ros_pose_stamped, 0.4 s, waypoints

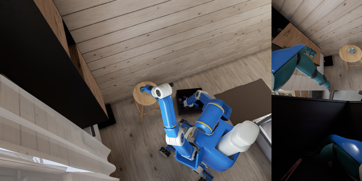R 270 -518 42, 12 -58 -80, -99 -11 -6, 0, tips 16 38 124, 16 58 125, 7 45 63. L 487 143 1091, 0 0 -100, -100 0 0, 96, tips 15 12 123, 21 -106 124, 4 -106 125. Base. Camera 159 567 2152, 35 -32 -88, -77 -63 -8
right_pose: {position: {x: 0.2699, y: -0.5176, z: 0.0420}, orientation: {x: 0.703, y: -0.639, z: 0.252, w: 0.186}}
right_gripper: {position: 0.0000}
right_thumb: {thumb_x: 0.0155, thumb_y: 0.0377, thumb_z: 0.1244}
right_index: {index_x: 0.0157, index_y: 0.0585, index_z: 0.1255}
right_middle: {middle_x: 0.0069, middle_y: 0.0449, middle_z: 0.0629}
left_pose: {position: {x: 0.4870, y: 0.1430, z: 1.0914}, orientation: {x: 0.707, y: -0.707, z: -0.001, w: 0.001}}
left_gripper: {position: 0.0960}
left_thumb: {thumb_x: 0.0151, thumb_y: 0.0120, thumb_z: 0.1231}
left_index: {index_x: 0.0212, index_y: -0.1056, index_z: 0.1243}
left_middle: {middle_x: 0.0041, middle_y: -0.1062, middle_z: 0.1253}
base: {forward: 0.0000, left: 0.0000, turn_left: 0.000}

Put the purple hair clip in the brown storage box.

right_pose: {position: {x: 0.2692, y: -0.5176, z: 0.0402}, orientation: {x: 0.703, y: -0.639, z: 0.253, w: 0.184}}
right_thumb: {thumb_x: 0.0175, thumb_y: 0.0507, thumb_z: 0.1204}
right_index: {index_x: 0.0177, index_y: 0.0458, index_z: 0.1213}
right_middle: {middle_x: 0.0068, middle_y: 0.0452, middle_z: 0.0637}
left_pose: {position: {x: 0.4870, y: 0.1430, z: 1.0914}, orientation: {x: 0.707, y: -0.707, z: 0.000, w: 0.001}}
base: {forward: 0.0000, left: -0.0001, turn_left: 0.000}
